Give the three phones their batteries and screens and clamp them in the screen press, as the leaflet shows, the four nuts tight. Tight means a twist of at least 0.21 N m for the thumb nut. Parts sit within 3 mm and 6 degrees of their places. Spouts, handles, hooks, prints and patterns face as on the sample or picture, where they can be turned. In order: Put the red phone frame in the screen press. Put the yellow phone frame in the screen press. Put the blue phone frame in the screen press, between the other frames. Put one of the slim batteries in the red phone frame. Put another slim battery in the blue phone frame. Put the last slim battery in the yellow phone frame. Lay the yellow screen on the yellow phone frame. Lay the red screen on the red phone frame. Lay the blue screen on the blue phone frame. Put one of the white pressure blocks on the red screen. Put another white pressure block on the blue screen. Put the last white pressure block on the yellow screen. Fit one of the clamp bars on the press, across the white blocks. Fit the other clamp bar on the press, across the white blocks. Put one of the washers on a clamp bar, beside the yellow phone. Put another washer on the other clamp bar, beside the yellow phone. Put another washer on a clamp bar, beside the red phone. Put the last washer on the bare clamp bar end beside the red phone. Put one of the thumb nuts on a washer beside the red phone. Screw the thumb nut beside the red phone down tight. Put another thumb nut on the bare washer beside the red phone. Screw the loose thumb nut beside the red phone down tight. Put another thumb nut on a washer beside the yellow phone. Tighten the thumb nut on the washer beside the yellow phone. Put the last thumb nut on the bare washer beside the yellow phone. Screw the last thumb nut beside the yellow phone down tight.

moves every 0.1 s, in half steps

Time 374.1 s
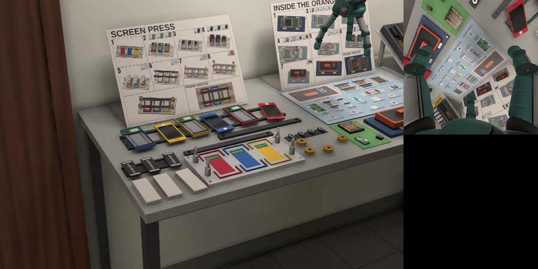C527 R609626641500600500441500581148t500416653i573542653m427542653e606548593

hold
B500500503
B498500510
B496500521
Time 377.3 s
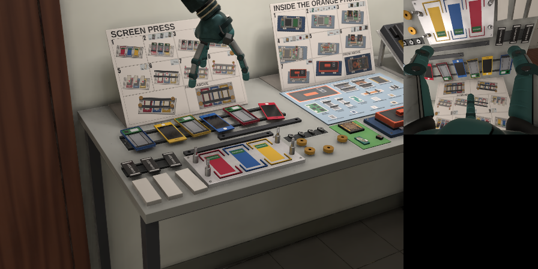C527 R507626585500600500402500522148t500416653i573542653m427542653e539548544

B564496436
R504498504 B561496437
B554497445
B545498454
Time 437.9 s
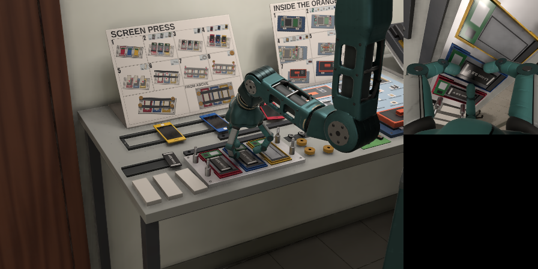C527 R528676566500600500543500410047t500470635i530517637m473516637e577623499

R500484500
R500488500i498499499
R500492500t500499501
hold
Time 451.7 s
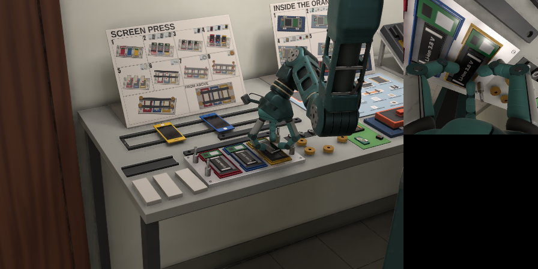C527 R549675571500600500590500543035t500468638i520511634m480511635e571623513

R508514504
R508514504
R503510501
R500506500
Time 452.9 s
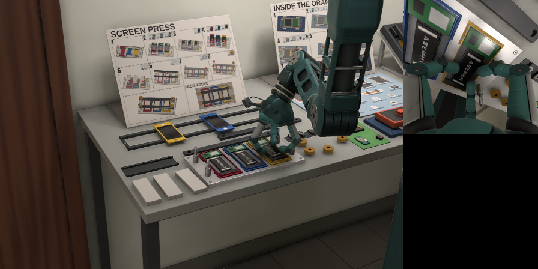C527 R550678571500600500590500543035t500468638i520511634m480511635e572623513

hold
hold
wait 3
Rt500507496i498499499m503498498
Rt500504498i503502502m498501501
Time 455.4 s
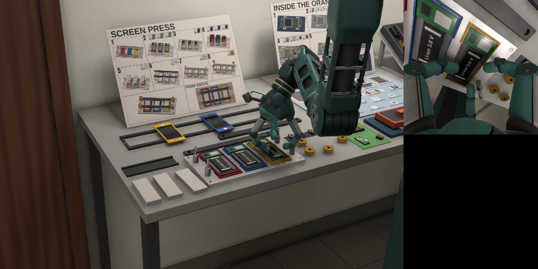C527 R550674571500600500590500543050t500467638i529517638m471517638e572623513

hold
hold
R494496506501500504500t500497505i506504509m495503508
R488494514504500505500t500489514i508504513m493504513
R484492517504500505500t500488513i508504511m493504511
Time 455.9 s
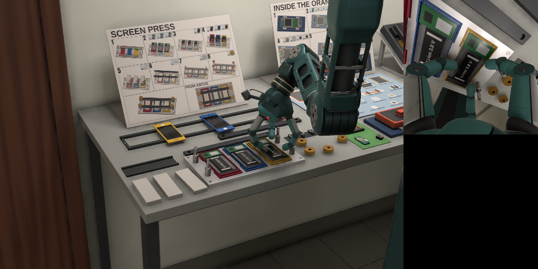C527 R548673573498600501590501543064t500460647i535520648m465520647e571623514

R484492517504500505500t500491509i507504507m493504508
R486492517504500505500i504502503
R486492517504500507500
R484492517504500507500
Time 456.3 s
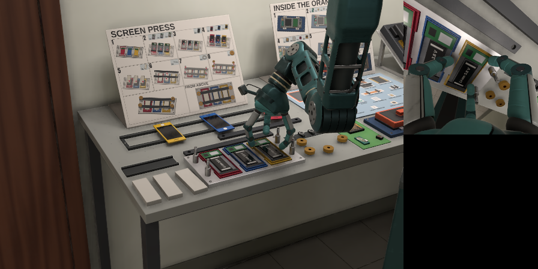C527 R545671576494600504590504543076t500454653i540523652m460523653e571623516

R486496515504500505500
R490506509503500503500
R497514503
R500512500
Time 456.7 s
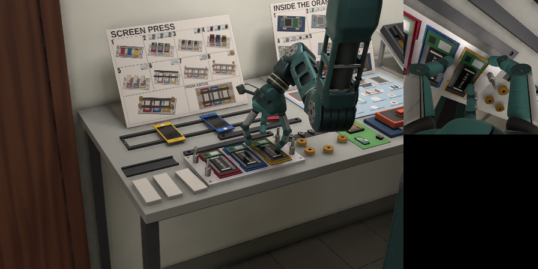C527 R543672578492599506590505543076t500454653i540523652m460523653e571623517

hold
R500502500
R498502501
R497502499
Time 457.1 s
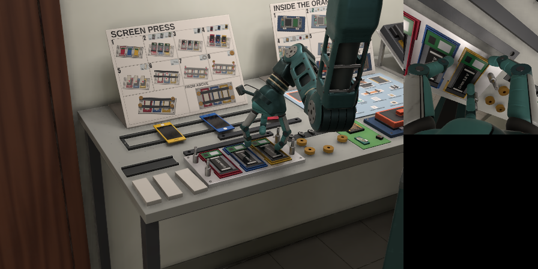C527 R543673578492600506590505543075t500454653i540523652m461523653e571623517

R497502499
R497500499
R497498499
R499490498
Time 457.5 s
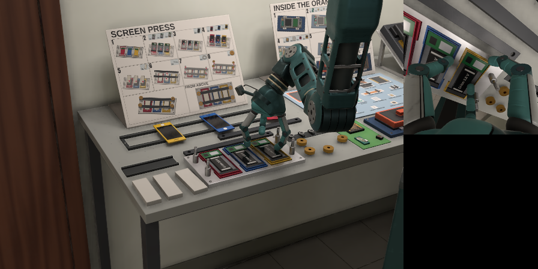C527 R543673578492599506590505543076t500454653i540523652m460523653e571623517

R501484497
R512492490497500497500
R521504481496500493500
R527512473493500490500
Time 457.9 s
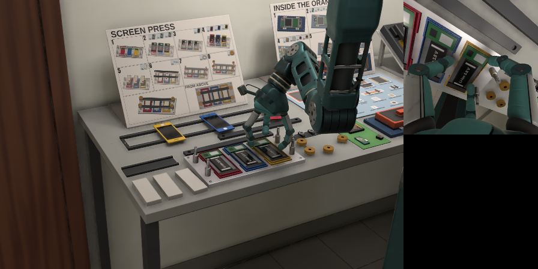C527 R546672575495600504590503543076t500454653i540523652m460523653e571623516

R529512472493500490500
R523510478496500493500
R515506487496500495500
R506506494
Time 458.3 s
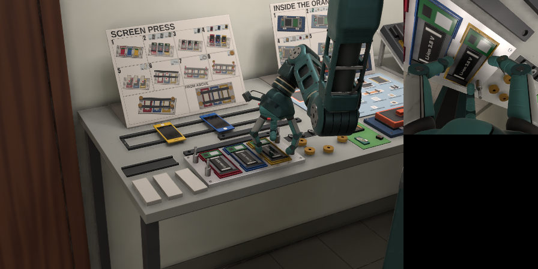C527 R550673571500600500590500543075t500454653i540523652m461523652e572623513

R501504497
hold
hold
hold
R492496494501500504500
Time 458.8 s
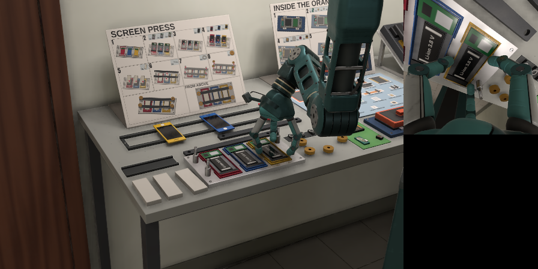C527 R550674571500600500590500543076t500454653i540523652m460523653e572623513

R483492486504500505500
R476490482507500508500
R470490478505500509500m503498499
R466492473503500510500m508495499
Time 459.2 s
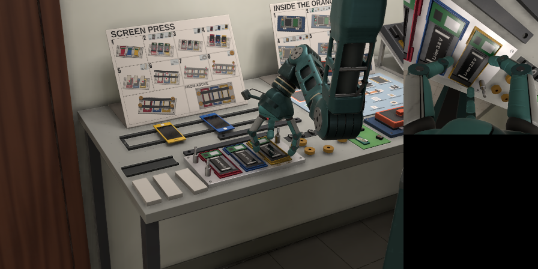C527 R548672569496600504590502544084t500454653i541524652m450529653e572624509

R464494471503502510500m513493499
R476502489m515492499
R493514498m505497500
R503514503m499500500
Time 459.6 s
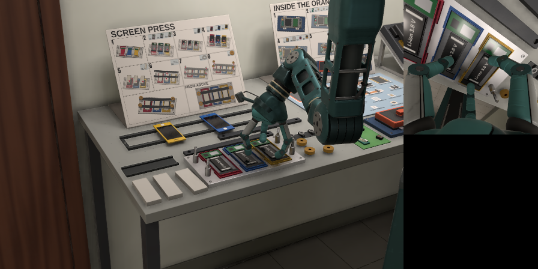C527 R542672565493600506590504543074t500454653i540523652m463521652e572624505

hold
R499502503m496502501
R495502506
R494502508m495503501
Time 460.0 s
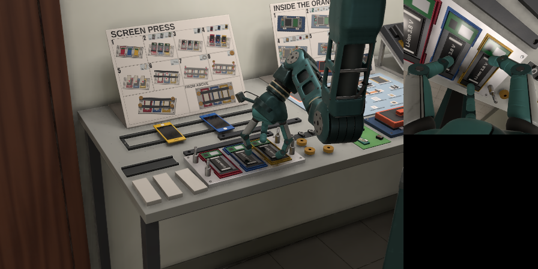C527 R542673566492600505590505543075t500454653i540523652m461523652e572624506

R496504508
R500504506501500502500
R502502506m498501501
R501494502
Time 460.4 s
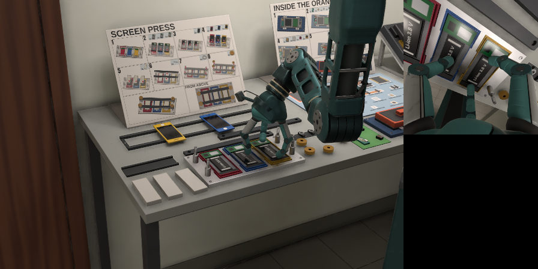C527 R542673567492600505590505543077t500454653i540523652m459524652e572624507

R501486502
R511492507499500496500m501500500
R523502512496500493500m502499500
R530510516493500492500
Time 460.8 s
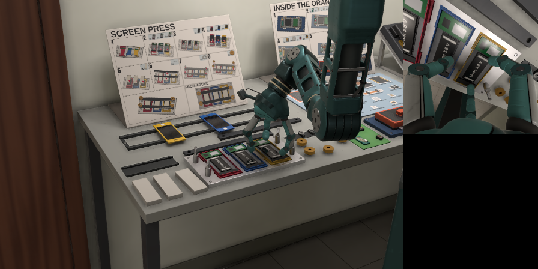C527 R545672569495600503590503543077t500454653i540523652m459524653e572624509

R532514515493500492500
R525510513496500493500
R516506505496500495500
hold
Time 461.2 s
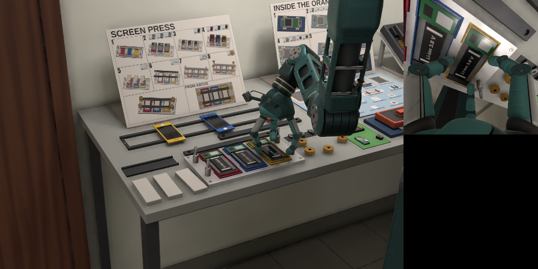C527 R550673571500600500590501543075t500454653i540523652m461522652e572623513

R503504501
hold
hold
Rm498501500
hold
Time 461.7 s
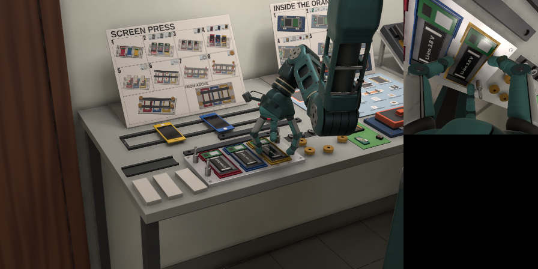C527 R550674571500600500590500543075t500454653i539523652m460523652e572623513

R500502500500500500500
hold
Ri501501501m501500500
R498496501500504500500
R494492502502506499500
